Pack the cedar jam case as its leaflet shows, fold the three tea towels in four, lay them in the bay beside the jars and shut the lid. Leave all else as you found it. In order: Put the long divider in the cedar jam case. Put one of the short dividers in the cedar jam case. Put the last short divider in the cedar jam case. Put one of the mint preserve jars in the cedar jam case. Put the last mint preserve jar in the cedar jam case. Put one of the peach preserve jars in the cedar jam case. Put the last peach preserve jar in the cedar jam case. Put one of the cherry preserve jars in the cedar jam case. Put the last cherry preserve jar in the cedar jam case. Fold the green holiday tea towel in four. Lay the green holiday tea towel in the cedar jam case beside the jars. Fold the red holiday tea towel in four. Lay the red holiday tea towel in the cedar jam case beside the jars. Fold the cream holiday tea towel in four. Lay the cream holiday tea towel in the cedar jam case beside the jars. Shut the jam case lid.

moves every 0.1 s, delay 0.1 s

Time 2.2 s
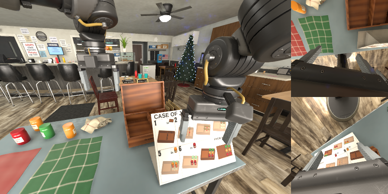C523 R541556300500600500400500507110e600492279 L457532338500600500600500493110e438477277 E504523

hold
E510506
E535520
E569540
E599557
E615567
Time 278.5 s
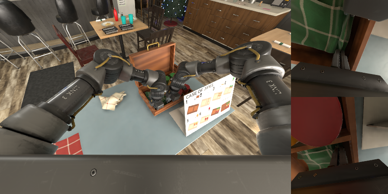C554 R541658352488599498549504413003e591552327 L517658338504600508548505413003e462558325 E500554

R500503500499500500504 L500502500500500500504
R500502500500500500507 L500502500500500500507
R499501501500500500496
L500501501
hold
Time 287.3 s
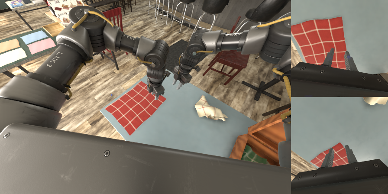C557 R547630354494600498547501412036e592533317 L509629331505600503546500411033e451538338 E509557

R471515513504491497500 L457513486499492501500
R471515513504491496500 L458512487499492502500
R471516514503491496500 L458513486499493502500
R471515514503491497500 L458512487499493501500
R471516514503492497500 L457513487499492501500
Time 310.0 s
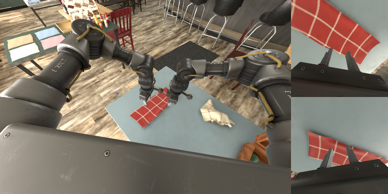C557 R540648333498600506471506404041e595556317 L502648337505600493448496415042e447546339 E509557

R485499491499517502500e489494504 L501499529500516497500
R485499491499517502500e491499503 L502499528501516497500
R485499490499517502500e490502503 L502500523501514498500
R485499490499517502500 L502499516501509498500
R485499491499517502500 L500499510501505499500
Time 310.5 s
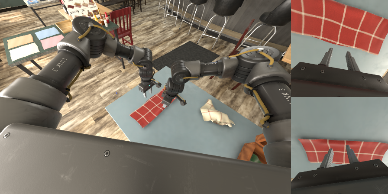C557 R531648328496600506441502419041e590556318 L503648350507599492428500431042e448545339 E509557

R486500491499516502500e492503502
R488499492499514502500e490495503 L500500501
R492499494499510501500e491492503 L501499500500500500500
R496500497e494494502
R498500499500502501500
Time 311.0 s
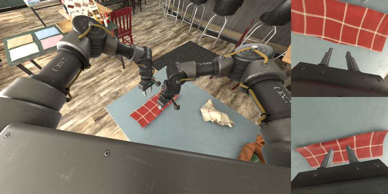C557 R527647325496600505428500431041e586554319 L503647351507599492427500432042e449544339 E509557

R499500500
R500500500500500500500
hold
hold
R500501500 L500502499
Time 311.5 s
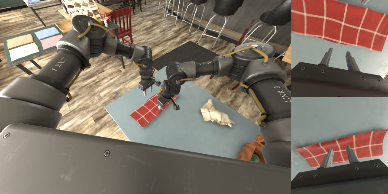C557 R527647325495600505427500431041e586554319 L503647351507599492427500432042e449544339 E509557

R501504500 L501505498499499499500
R502508500500499500500 L503508496
R503511501500498500500 L505511495498498499500
R503514501500498500500 L507515494498498498500
R504517500500498500500 L507518493497498498500
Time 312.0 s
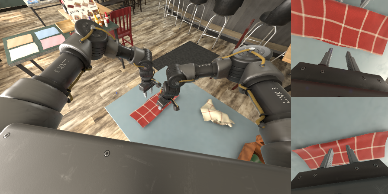C557 R528652325495600505429500430041e586557319 L505652349510599489429500430042e449548339 E509557

R503518500500498500500 L505518494498498499500
R502517501 L504518495498498499500
R501514500501499500500 L503515497e505511499
R501512500 L502513498e504507498
R500507500 L501508498
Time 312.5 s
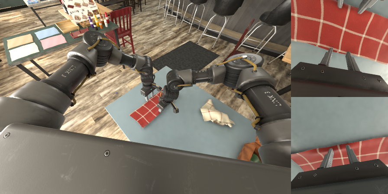C557 R529660326495600506430501428041e586563318 L507661347511599487430499428042e451556338 E509557

R500505499 L500506498
L500502500
R500501500
hold
hold
hold
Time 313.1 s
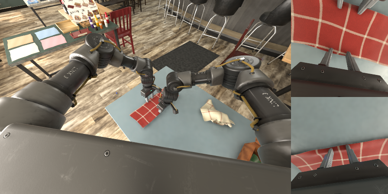C557 R529661326495600506430500428041e586564318 L507662347511599487430499428042e452557338 E509557

R500500500 L500500500
R500502500 L500502500
R500503500 L500503499
R500503500 L501503499
R500503500 L501503499500500500497
R499503500
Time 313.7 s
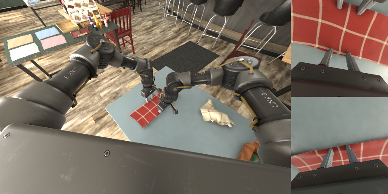C557 R529663326495600506430501428041e586565318 L507663347511599488430499428042e452557338 E509557

R499503500 L500503499
R500504500
R500504500
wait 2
R500503500 L500504500
R500503500500500500491 L500504500500500500493
hold
L500503499
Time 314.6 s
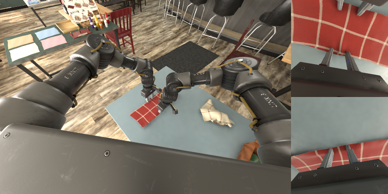C557 R529663326495600506430501428040e586566318 L507663347512599488430499428034e452557339 E509557

hold
R500504500499500500503
hold
R500503500500500500497 L500503500499500500496
hold
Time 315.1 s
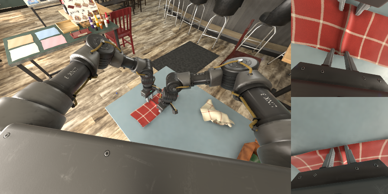C557 R529663326495600505430500428035e586566318 L507663347511599488430499428029e452557338 E509557

L500504500
hold
hold
R501504500 L499503500
R501504500500500500493 L499503500500500500494
L500504500
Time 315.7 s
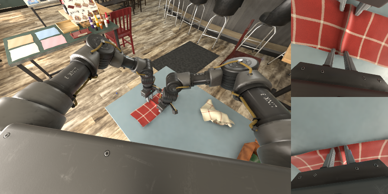C557 R529663326495600506430500428024e586566318 L507663347512599487430499428029e452558339 E509557

hold
R500503500
hold
R500504500 L499503500
R500504500499500500495 L499503500500500500495
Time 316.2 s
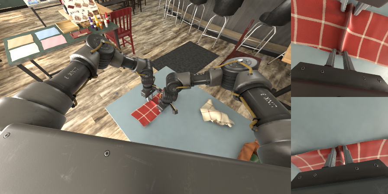C557 R529663326495600506430501428023e586566318 L507663347512599488430499428023e452558338 E509557

hold
R500503500 L500504501
hold
R500504500500500500494 L499504500500500500495
hold
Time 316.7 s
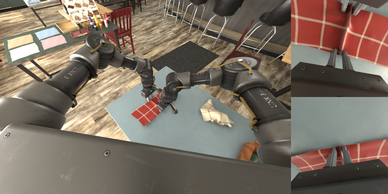C557 R529663326495600505430501428014e586566318 L507663347512599488430499428014e452558339 E509557

L499503500
hold
R500503499500499500495 L499504500500500501495
hold
L499504500
hold
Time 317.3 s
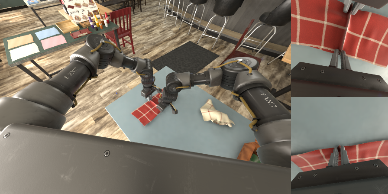C557 R529663326495600506431501428009e586566318 L507663347512599488430499428010e452557338 E509557

R501504500499500500495 L499504500500500500495
R501504500499500500495 L499503500500500500495
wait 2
R501503499
hold
R501504500
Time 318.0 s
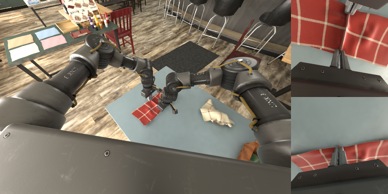C557 R529663326495600505431500428002e586566318 L508662347512599488430500428006e452557339 E509557

hold
hold
hold
hold
hold
hold
hold
R501503499
hold
R501504500
hold
hold
hold
hold
hold
hold
hold
hold
R501503500
hold
R501504500
hold
hold
hold
hold
hold
hold
hold
R501503499
hold
R501504500
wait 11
R501503500
hold
R501504500
hold
hold
hold
hold
R501501500 L499502501
R501498500 L499500501
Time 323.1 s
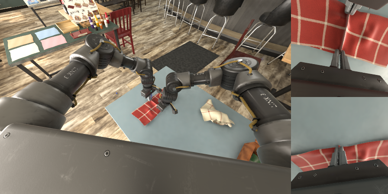C557 R529663326495600505431500428002e586566318 L508662347512599488430500428006e452557339 E509557

R501494500 L499496500
R500489499 L499491500
R500484499 L499486500500500500490
R500481499 L499483500
R500481500 L500482500
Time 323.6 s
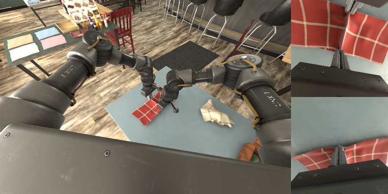C557 R529657326495600505431500428002e587562318 L507657346512598488430499428004e450553339 E509557

R500483500 L500483501
R500485500 L500485501
R501488499 L500487500
R501491500 L500490500
R500494500 L499494500
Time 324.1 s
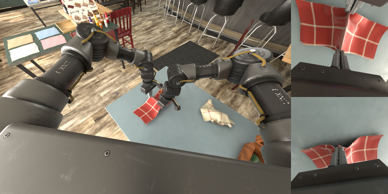C557 R529650326495600505431500428002e588557319 L507650346512598487430499428004e449548339 E509557

hold
hold
R500500499
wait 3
R500497500 L500497500
R500494500 L500494500
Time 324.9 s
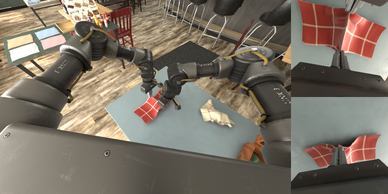C557 R529649326495600505431500428002e587556319 L507649346512598487430499428004e449548339 E509557

R500488500 L500488500
R500482500e500483501 L500482500
R500476500 L501476500
R500473499 L500473499e498478499
R500470500e500470499 L500470500
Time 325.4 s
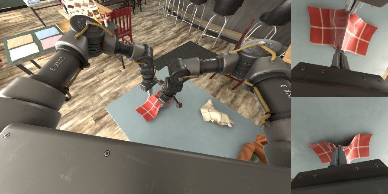C557 R529640326495600505431500428002e588548319 L508641346512599488430500428004e447540339 E509557

R500470500e499466499 L501470500
R500470499e499467497 L501470500
R499469500 L500469500
R500471499 L499471499
R500468501 L500468501
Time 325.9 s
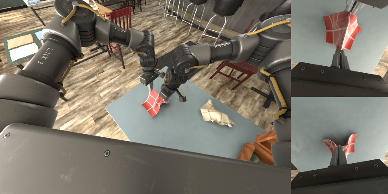C557 R528625326495600505431500428002e588532317 L508625346512599488430500428004e445529337 E509557

R500470500e501471494 L500470500
R500470500e499465492 L501470500
R500471500500499500500e500467491 L500471500500499501500
R501472501500497500500 L499473500500497501500
R501474503500496500500 L499474500500496500500
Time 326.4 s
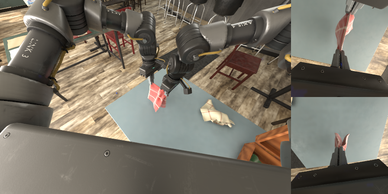C557 R529610326495600505431500427002e589518314 L508610347512599488431499428004e444520335 E509557

R502475504499495500500 L498475500500495500500
R502476504499494500500 L498476500500494500500
R502477504500494500500 L498477499500494500500e495483494
R501479503500494500500 L498479499500495500500
R501483503500495500500 L498482499500495500500
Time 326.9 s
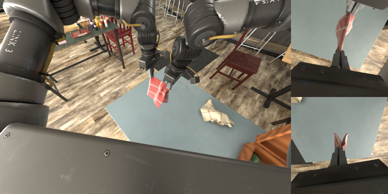C557 R529598328494600505438500421002e590510310 L507598346513599489438499422004e441512332 E509557

R501488502500497500500 L499488499
R501492502500498500500 L500492500500498500500
hold
hold
hold
